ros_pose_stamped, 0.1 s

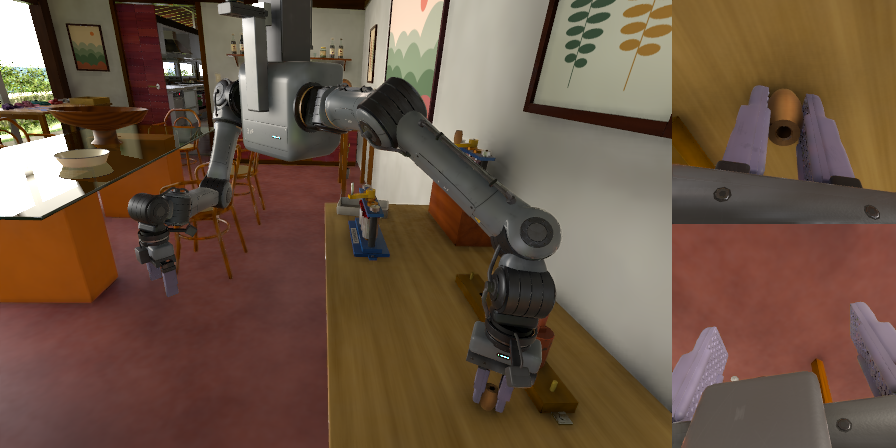R 461 43 784, 0 0 -100, 0 -100 0, 94. L 238 807 824, 0 0 -100, 27 -96 0, 24. Base. Camera 722 890 1303, -68 -62 -40, -69 73 4
right_pose: {position: {x: 0.4613, y: 0.0427, z: 0.7835}, orientation: {x: -1.000, y: 0.000, z: 0.000, w: 0.000}}
right_gripper: {position: 0.0940}
left_pose: {position: {x: 0.2381, y: 0.8073, z: 0.8239}, orientation: {x: 0.991, y: 0.135, z: 0.001, w: 0.001}}
left_gripper: {position: 0.0242}
base: {forward: 0.0000, left: 0.0000, turn_left: 0.000}

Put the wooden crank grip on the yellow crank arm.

right_pose: {position: {x: 0.4612, y: 0.0422, z: 0.7835}, orientation: {x: -1.000, y: 0.000, z: 0.000, w: 0.000}}
left_pose: {position: {x: 0.2364, y: 0.8049, z: 0.8399}, orientation: {x: 0.991, y: 0.135, z: 0.001, w: 0.002}}
left_gripper: {position: 0.0125}
base: {forward: 0.0000, left: -0.0001, turn_left: 0.000}
